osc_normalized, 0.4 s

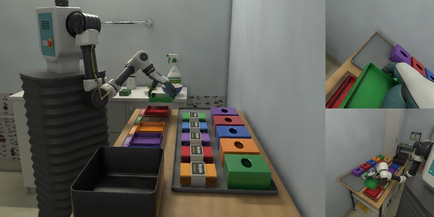R 344 -328 106, 0 0 -100, 64 -77 0, 96, tips 15 -19 119, 21 111 122, 4 110 123, -12 109 120, -28 103 103. Base. Camera -762 -1433 486, 68 68 -28, 70 -71 -1

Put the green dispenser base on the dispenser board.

[-0.009, -0.006, 0.001, 0.002, -0.003, 0.000, -1.00, 0.000, 0.000, 0.000, 0.000, 0.000, 0.000, 0.000, 0.000, 0.000, 0.000, 0.000, 0.000, 0.000, 0.000, 0.000, -0.319, -0.161, -0.003]
